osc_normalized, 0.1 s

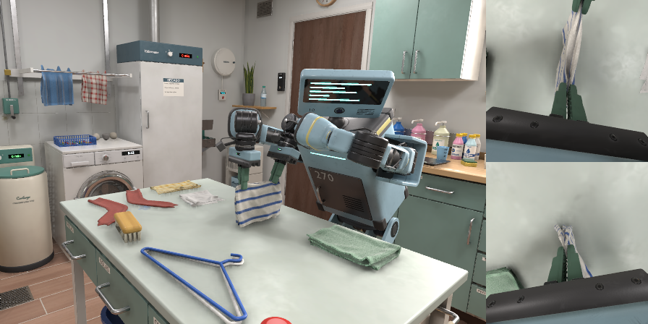R 613 -8 999, 2 -1 -100, -5 -100 1, 4. L 469 -8 999, 43 -1 -90, -5 -100 -2, 4. Base. Camera 1337 835 1300, -64 -74 -20, -76 65 3

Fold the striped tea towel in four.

[0.006, -0.006, 0.052, 0.005, 0.004, -0.033, 0.95, 0.006, 0.007, 0.051, -0.004, 0.003, -0.032, 0.93, 0.000, 0.000, 0.000]
